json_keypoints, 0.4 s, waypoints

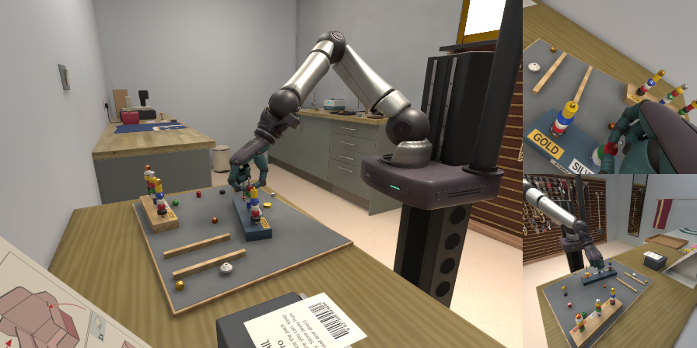R 552 32 86, -1 11 -99, 100 7 0, 5, tips 18 33 106, 18 60 108, 7 45 64, -10 42 58, -22 41 52. Base. Camera 703 667 334, -27 -92 -30, -96 29 -2
{"arm": {"points": [553.1, 19.4, 205.5, 539.9, 31.3, 86.2, 564.5, 33.0, 86.2], "thumb": [18.0, 32.5, 106.1], "index": [18.5, 59.9, 107.9], "middle": [6.5, 44.6, 64.4], "ring": [-10.3, 41.7, 57.8], "little": [-21.7, 41.4, 52.2]}, "base": [0.0, 0.0, 0.000]}

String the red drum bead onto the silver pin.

{"arm": {"points": [552.6, 7.5, 244.4, 535.9, 19.5, 125.1, 567.8, 20.9, 125.0], "thumb": [17.9, 26.1, 105.5], "index": [18.3, 65.9, 107.4], "middle": [6.6, 44.6, 64.4], "ring": [-10.3, 40.7, 57.8], "little": [-21.3, 41.0, 52.4]}, "base": [0.0, -0.1, 0.000]}
